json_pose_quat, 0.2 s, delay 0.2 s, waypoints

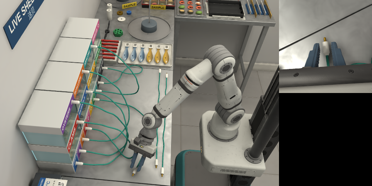R 494 330 35, 25 58 -77, 92 -39 1, 24. Base. Camera 423 950 1181, 6 -68 -73, -99 -10 1
{"arm": {"position": [0.494, 0.330, 0.035], "rotation": [0.184, -0.783, -0.523, -0.283], "gripper": 0.024}, "base": [0.000, 0.000, 0.000]}

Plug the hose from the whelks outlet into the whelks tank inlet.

{"arm": {"position": [0.496, 0.333, 0.016], "rotation": [0.185, -0.783, -0.523, -0.283]}}
